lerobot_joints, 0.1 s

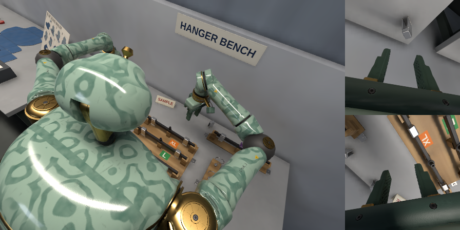R joints 100 23 -77 96 -135 128 139, 495 -72 194, 0 1 -100, -93 36 0, 42. L joints 96 65 -87 70 92 -76 49, 619 571 134, 41 25 -88, -34 94 10, 42. Torso joints 266. Base. Camera 1 -184 751, 59 26 -76, 54 -83 14
{"right_j1.pos": 99.7, "right_j2.pos": 22.5, "right_j3.pos": -77.2, "right_j4.pos": 96.0, "right_j5.pos": -135.1, "right_j6.pos": 127.7, "right_j7.pos": 138.9, "right_grip.pos": 38, "left_j1.pos": 96.1, "left_j2.pos": 65.2, "left_j3.pos": -87.4, "left_j4.pos": 69.6, "left_j5.pos": 92.3, "left_j6.pos": -76.4, "left_j7.pos": 48.5, "left_grip.pos": 38, "t1.pos": 265.8, "forward.pos": 0.0, "left.pos": 0.0, "turn_left.pos": 0.0}

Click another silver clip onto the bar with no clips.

{"right_j1.pos": 101.9, "right_j2.pos": 26.9, "right_j3.pos": -78.4, "right_j4.pos": 91.1, "right_j5.pos": -134.4, "right_j6.pos": 127.8, "right_j7.pos": 134.3, "right_grip.pos": 38, "left_j1.pos": 92.1, "left_j2.pos": 62.5, "left_j3.pos": -86.9, "left_j4.pos": 62.7, "left_j5.pos": 87.3, "left_j6.pos": -66.4, "left_j7.pos": 53.7, "left_grip.pos": 38, "t1.pos": 265.8, "forward.pos": 0.0, "left.pos": -0.1, "turn_left.pos": 0.0}
